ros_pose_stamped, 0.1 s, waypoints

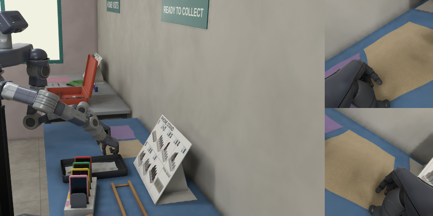R 556 84 16, -8 15 -99, 86 51 1, 20, tips 15 17 125, 15 62 126, 6 44 74, -10 41 66, -21 39 60. L 456 253 15, 10 -14 -98, -86 -50 -2, 26, tips 15 -12 125, 15 -63 126, 6 -43 75, -10 -40 66, -22 -39 59. Base. Camera 1176 -1644 820, -19 94 -28, 98 21 4
right_pose: {position: {x: 0.5558, y: 0.0840, z: 0.0157}, orientation: {x: -0.493, y: -0.866, z: -0.046, w: 0.072}}
right_gripper: {position: 0.0204}
right_thumb: {thumb_x: 0.0145, thumb_y: 0.0174, thumb_z: 0.1253}
right_index: {index_x: 0.0154, index_y: 0.0621, index_z: 0.1256}
right_middle: {middle_x: 0.0063, middle_y: 0.0435, middle_z: 0.0742}
right_ring: {ring_x: -0.0095, ring_y: 0.0406, ring_z: 0.0664}
right_little: {little_x: -0.0214, little_y: 0.0391, little_z: 0.0600}
left_pose: {position: {x: 0.4557, y: 0.2532, z: 0.0153}, orientation: {x: 0.863, y: -0.497, z: 0.080, w: 0.036}}
left_gripper: {position: 0.0260}
left_thumb: {thumb_x: 0.0152, thumb_y: -0.0119, thumb_z: 0.1246}
left_index: {index_x: 0.0155, index_y: -0.0625, index_z: 0.1257}
left_middle: {middle_x: 0.0062, middle_y: -0.0431, middle_z: 0.0745}
left_ring: {ring_x: -0.0098, ring_y: -0.0402, ring_z: 0.0658}
left_little: {little_x: -0.0215, little_y: -0.0388, little_z: 0.0594}
base: {forward: 0.0000, left: 0.0000, turn_left: 0.000}

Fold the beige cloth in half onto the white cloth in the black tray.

right_pose: {position: {x: 0.5590, y: 0.0849, z: 0.0133}, orientation: {x: -0.492, y: -0.866, z: -0.056, w: 0.069}}
right_gripper: {position: 0.0006}
right_thumb: {thumb_x: 0.0146, thumb_y: 0.0267, thumb_z: 0.1243}
right_index: {index_x: 0.0164, index_y: 0.0561, index_z: 0.1256}
right_middle: {middle_x: 0.0063, middle_y: 0.0432, middle_z: 0.0742}
right_ring: {ring_x: -0.0095, ring_y: 0.0406, ring_z: 0.0665}
right_little: {little_x: -0.0209, little_y: 0.0388, little_z: 0.0591}
left_pose: {position: {x: 0.4597, y: 0.2548, z: 0.0130}, orientation: {x: 0.863, y: -0.497, z: 0.085, w: 0.026}}
left_gripper: {position: 0.0116}
left_thumb: {thumb_x: 0.0152, thumb_y: -0.0147, thumb_z: 0.1246}
left_index: {index_x: 0.0165, index_y: -0.0565, index_z: 0.1257}
left_middle: {middle_x: 0.0062, middle_y: -0.0439, middle_z: 0.0729}
left_ring: {ring_x: -0.0101, ring_y: -0.0403, ring_z: 0.0661}
left_little: {little_x: -0.0213, little_y: -0.0387, little_z: 0.0593}
base: {forward: -0.0001, left: 0.0005, turn_left: 0.000}
